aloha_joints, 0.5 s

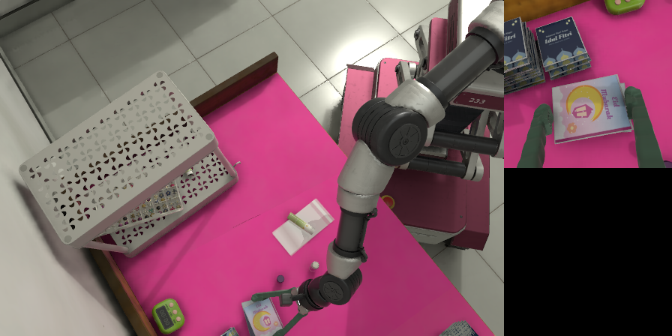R joints 46 100 42 55 52 -40 -74, 668 -418 467, 35 -53 -77, -82 -57 2, 90. Torso joints 86. Camera 710 -444 1632, -34 -6 -94, -18 98 0
[0.799, 1.750, 0.735, 0.956, 0.909, -0.699, -1.296, 0.94, 0.086]

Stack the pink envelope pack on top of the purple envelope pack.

[0.737, 1.794, 0.754, 0.815, 1.019, -0.755, -1.320, 0.90, 0.086]
